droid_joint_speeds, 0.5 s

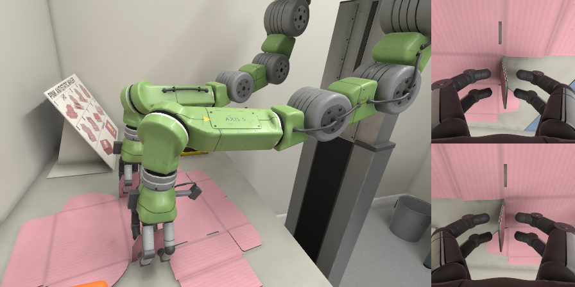R joints -10 16 44 34 29 -100 -49, 635 -104 30, 17 0 -98, 0 100 0, 39, tips 18 -28 131, 18 27 131, -18 27 131, -18 -27 131. L joints -8 15 45 33 30 -100 -51, 634 127 30, 17 -1 -99, 0 100 -1, 39, tips 18 28 131, 18 -27 131, -18 -27 131, -18 27 131. Torso joints 778. Base. Camera 692 487 410, -44 -81 -39, -89 45 7

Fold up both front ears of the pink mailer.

[0.00, -0.05, 0.13, 0.03, 0.06, -0.13, 0.05, 0.66, 0.000, 0.000, 0.000, 0.000, 0.000, 0.000, 0.000, 0.000, 0.000, 0.000, 0.000, 0.000, 0.00, -0.04, 0.11, 0.02, 0.06, -0.12, 0.05, 0.66, 0.000, 0.000, -0.002, 0.000, 0.000, 0.000, 0.000, 0.000, 0.000, 0.000, 0.000, 0.000, 0.000, 0.000, 0.000, 0.000]
